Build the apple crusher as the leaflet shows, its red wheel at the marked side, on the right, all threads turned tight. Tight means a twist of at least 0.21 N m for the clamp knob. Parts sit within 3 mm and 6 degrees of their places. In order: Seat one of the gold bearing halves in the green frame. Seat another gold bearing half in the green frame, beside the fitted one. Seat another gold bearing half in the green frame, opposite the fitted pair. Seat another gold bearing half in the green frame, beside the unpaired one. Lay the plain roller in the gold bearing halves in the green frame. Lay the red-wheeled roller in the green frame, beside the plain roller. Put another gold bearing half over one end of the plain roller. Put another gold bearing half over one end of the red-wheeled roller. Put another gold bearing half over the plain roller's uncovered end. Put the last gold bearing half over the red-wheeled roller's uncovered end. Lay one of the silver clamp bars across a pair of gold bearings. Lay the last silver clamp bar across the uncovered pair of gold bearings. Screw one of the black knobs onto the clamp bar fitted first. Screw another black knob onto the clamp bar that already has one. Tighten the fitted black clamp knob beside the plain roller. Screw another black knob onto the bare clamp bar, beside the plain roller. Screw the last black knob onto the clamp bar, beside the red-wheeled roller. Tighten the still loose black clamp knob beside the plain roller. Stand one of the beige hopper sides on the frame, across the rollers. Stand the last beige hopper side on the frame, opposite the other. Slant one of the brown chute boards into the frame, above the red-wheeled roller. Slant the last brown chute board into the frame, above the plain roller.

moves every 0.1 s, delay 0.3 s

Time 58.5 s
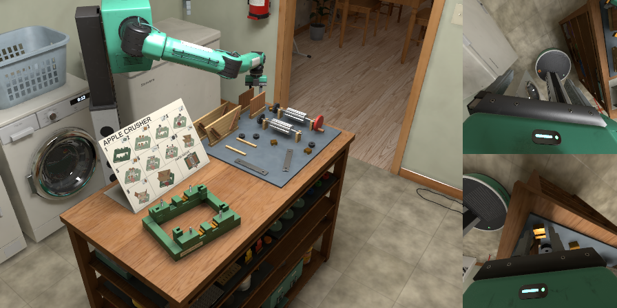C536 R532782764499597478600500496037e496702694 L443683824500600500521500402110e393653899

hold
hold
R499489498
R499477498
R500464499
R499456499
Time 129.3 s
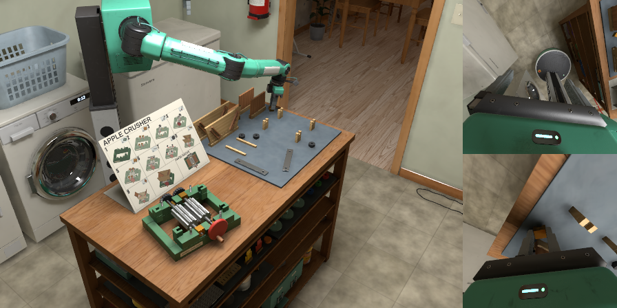C536 R553779744486599498515500401026e499695679 L443684824500600500521500402110e393653899

R489475469500504500500
R486485455500506500500
R482491444500507500500
R479495438500508500500e486491440
R478495436500509501500
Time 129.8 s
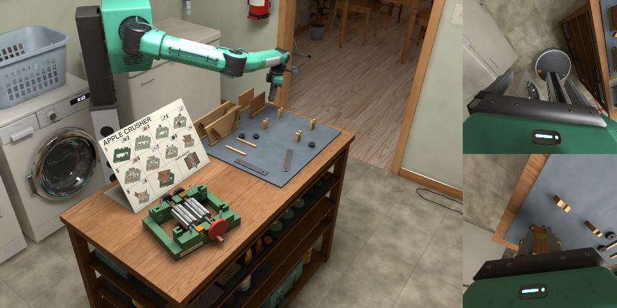C536 R550763735487599498510500401026e500687661 L443684824500600500521500402110e393653899

R478494436500509501500
R479494436499509500500
R479494436499509500500
R478495436500509500500
R477495436500509500500
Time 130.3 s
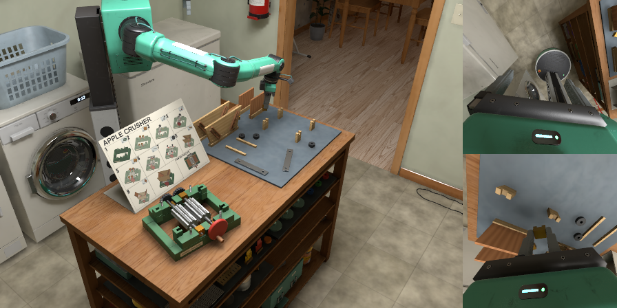C536 R539760703488599500495500400026e488683629 L443683824500600500521500402110e393653899

R476494438500509500500
R474494438500509501500
R472494440500508501500
R470494441500509500500
R469494442499509500500
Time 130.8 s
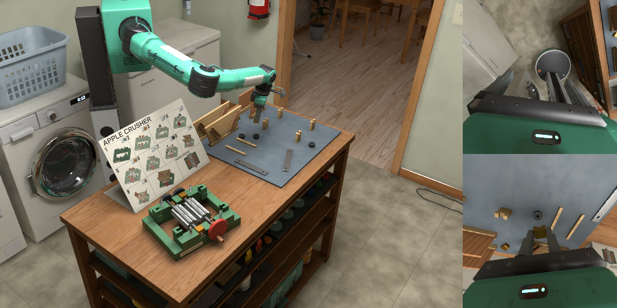C536 R527758670489599502478500402026e467678603 L443683824500600500521500402110e393653899

R467494443499509500500
R465494443500509500500
R464493445500509500500
R463493446500509500500
R461494447500508501500
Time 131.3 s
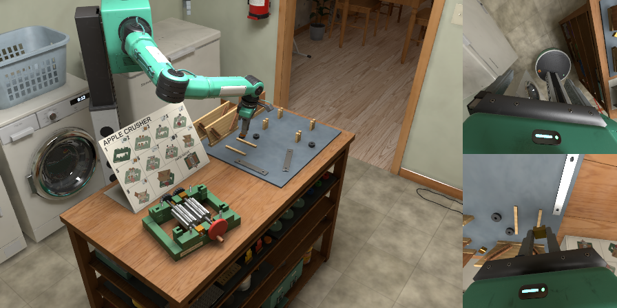C536 R511755639489599504463499407026e440672586 L443683824500600500521500402110e393653899

R460494447500508501500e448487489
R460494447500509500500e448488493
R460494448500509500500e449490496
R459494447500509500500e451488499
R460494448500509500500e457489502
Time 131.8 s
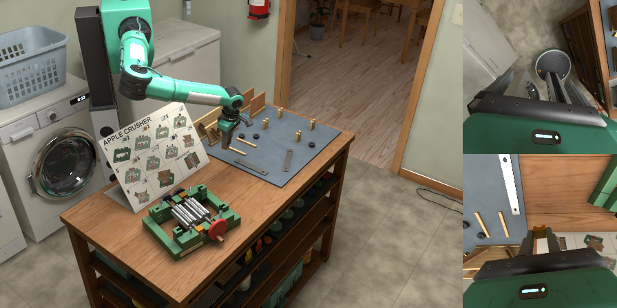C536 R491753611489599506449500414026e412664580 L443683824500600500521500402110e394653899

R460494447499509501500e460490504
R460493448499508501500e461492505
R460493448500508500500e465492506
R460494448500509500500e470493506
R461495449500509501500e474498506
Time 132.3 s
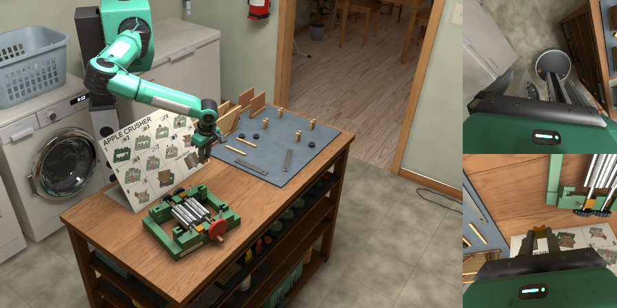C536 R470750583490599508436499423026e388659581 L443684824500600500521500402110e394654899

R464495453500508500500
R470502461500506500500
R477508470499505501500
R486517482499503501500
R492524490e505508498
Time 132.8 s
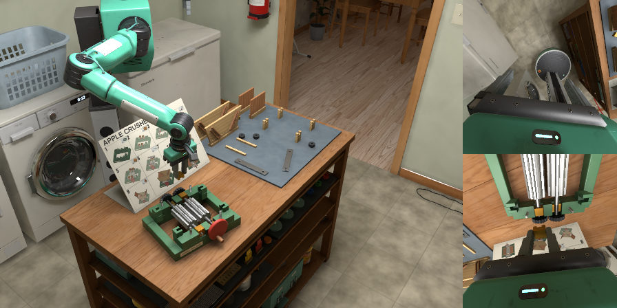C536 R450748557491599510425500434026e375657584 L443683824500600500521500402110e394653899

R496525496
R498523499
R499520501500501499500
R499516501
R498509501
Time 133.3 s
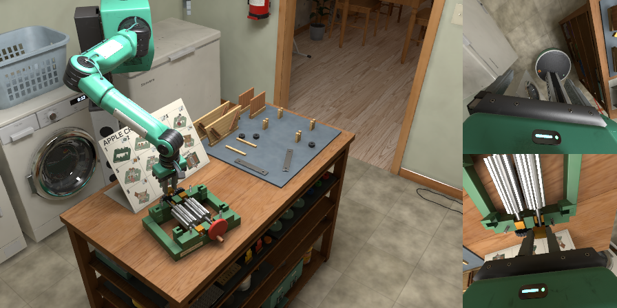C536 R445759549491599510423499437026e379660583 L443683824500600500521500402110e394653899

hold
hold
hold
hold
hold
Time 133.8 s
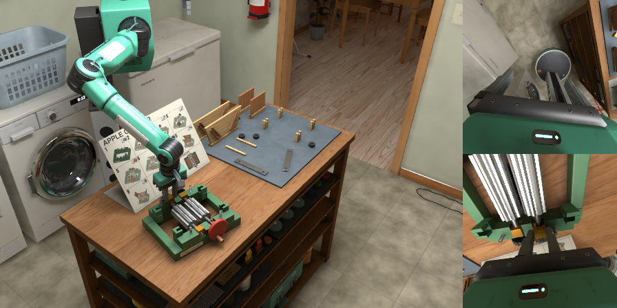C536 R445765550491599510422500437026e380661582 L443683824500600500521500402110e394653899

R499499501
R499499502
hold
hold
R499498501
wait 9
R499499501
R499501502
R499502502
R499503501
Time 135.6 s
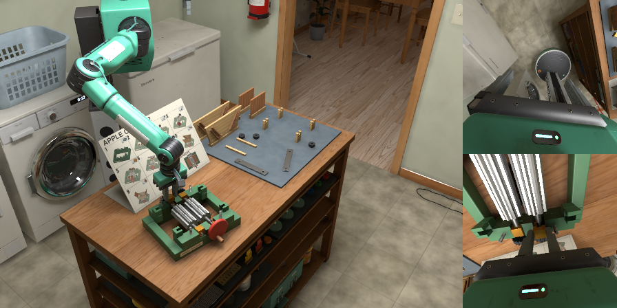C536 R445765550491599510422500437026e380661582 L443683824500600500521500402110e394653899

R499503500
R499504500e500504500
R498504501
R498503501
R499503501
